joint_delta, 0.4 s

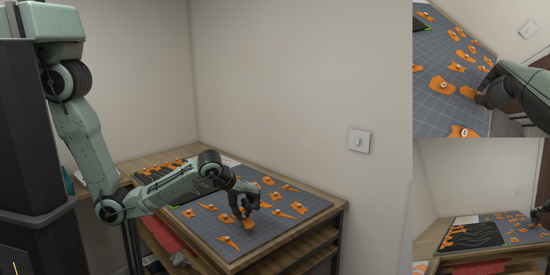R joints 73 6 114 21 -87 -31, 310 -440 77, 2 -2 -100, 80 -60 3, 2, tips 19 41 149, 21 71 150, 8 53 82, -13 49 73. Torso joints 695. Base. Camera -531 -688 628, 88 38 -29, 38 -92 -7

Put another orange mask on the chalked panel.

R366432589437512608498t500505499i500496499m500500499 B500500500
